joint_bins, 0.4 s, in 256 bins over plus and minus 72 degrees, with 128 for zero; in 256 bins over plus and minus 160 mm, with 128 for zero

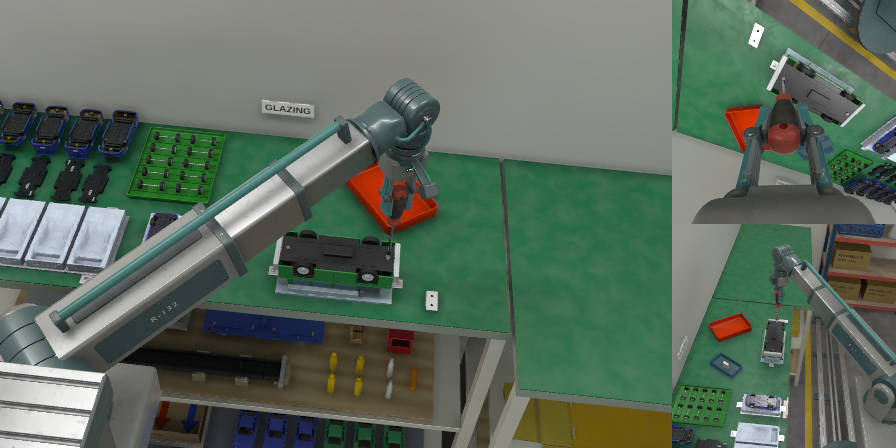R joints 48 105 112 114 0 -105 -80, 491 -495 239, 0 0 -100, -52 85 0, 28. Torso joints 599. Base. Camera -562 -425 1337, 67 2 -74, 9 -99 5

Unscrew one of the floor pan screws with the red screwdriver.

128 128 128 128 128 128 216 62 128 128 128 128
